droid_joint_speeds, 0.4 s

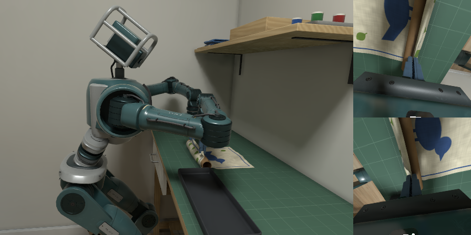R joints 84 36 -79 119 90 -99 -6, 368 -101 65, -1 1 -100, 100 -2 -1, 3. L joints 101 35 -97 118 98 -85 -9, 372 96 66, 0 -2 -100, -100 1 0, 3. Torso joints 252. Base. Camera 68 -1066 396, 18 96 -19, 98 -18 4

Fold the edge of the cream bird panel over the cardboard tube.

[-0.04, -0.03, -0.04, -0.23, -0.10, 0.05, -0.21, 0.95, -0.03, -0.06, -0.08, -0.26, -0.04, 0.06, -0.20, 0.95, -0.002, 0.000, 0.000, 0.000]
